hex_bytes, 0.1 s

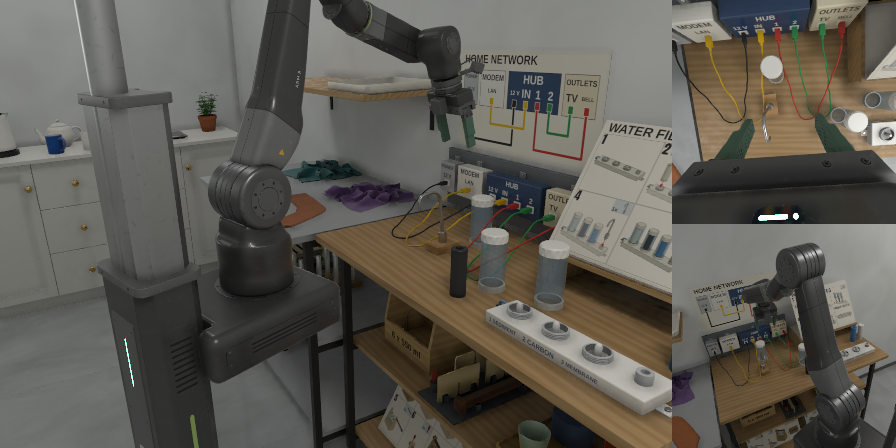R 282 238 1280, 24 96 13, 47 0 -88, 80. Base. Camera 1344, -1 33 94, 100 3 0

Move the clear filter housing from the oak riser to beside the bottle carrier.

7F67FA7F57FE8087FE46E800800800
